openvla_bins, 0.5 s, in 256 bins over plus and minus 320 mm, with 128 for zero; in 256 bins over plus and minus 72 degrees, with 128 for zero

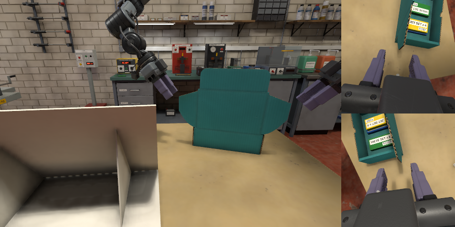R 0 -76 637, 60 79 16, -32 41 -85, 46. L 403 -36 520, -57 66 49, 27 -41 87, 46. Base. Camera 364, -1 -93 -36

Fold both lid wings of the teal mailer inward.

130 131 127 126 125 126 124 126 130 130 127 128 128 125 128 128 128
